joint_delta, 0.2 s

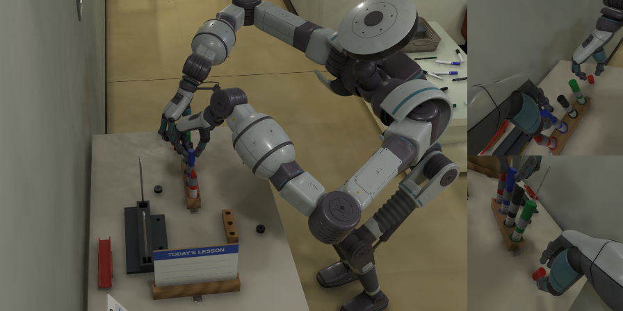R joints 139 72 -107 119 -108 51 -147, 707 -296 60, 1 0 -100, 93 36 1, 32, tips 22 32 153, 34 84 154, 9 84 155. L joints 115 30 -64 107 66 -81 32, 744 -54 177, 1 0 -100, -77 64 -1, 12, tips 21 -42 153, 34 -75 155, 8 -75 154. Torso joints 287. Base. Camera 1307 1384 1384, -35 -70 -62, -91 41 4

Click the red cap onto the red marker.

R488497496499484489509498t500502500i500499500m500498500 L498504490503496511503488t505468486i496518493m499515493 B500500500
